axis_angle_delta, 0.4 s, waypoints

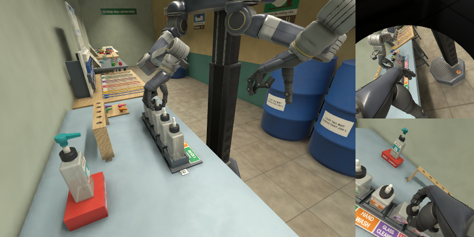R 444 104 953, 0 0 -100, 97 -22 0, 33, tips 15 23 124, 24 69 125, 6 71 125, -10 43 57, -22 41 52. L 242 450 1036, -1 0 -100, 0 100 0, 94, tips 15 8 124, 24 -101 125, 6 -101 125, -10 -40 66, -21 -39 60. Base. Camera 759 663 1222, -53 -71 -46, -79 62 -5

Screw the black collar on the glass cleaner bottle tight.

right position: -0.1 -0.1 -0.1; rotation: 0.00 0.01 1.00 47.8; gripper: 4.1; thumb: 0.0 -0.4 0.0; index: 0.0 0.5 0.0; middle: 0.0 0.4 0.0; ring: 0.0 -0.2 0.4; little: 0.1 -0.1 0.2
left position: 0.0 0.0 0.0; rotation: 1.00 -0.02 0.00 0.1; gripper: 9.4; thumb: 0.0 0.0 0.0; index: 0.0 0.0 0.0; middle: 0.0 0.0 0.0; ring: 0.0 0.0 0.0; little: 0.0 0.0 0.0
base: 0.0 0.0 0.0
